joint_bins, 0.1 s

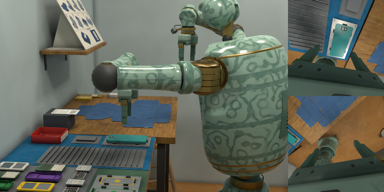R joints 132 61 -88 120 -113 135 -167, 393 -267 293, 0 0 -100, 0 -100 0, 110. L joints 104 45 -91 119 126 -108 135, 444 169 113, 0 0 -100, 44 -90 1, 100. Torso joints 242. Base. Camera -394 1418 548, 51 -83 -23, -85 -52 1

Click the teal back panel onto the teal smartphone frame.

done
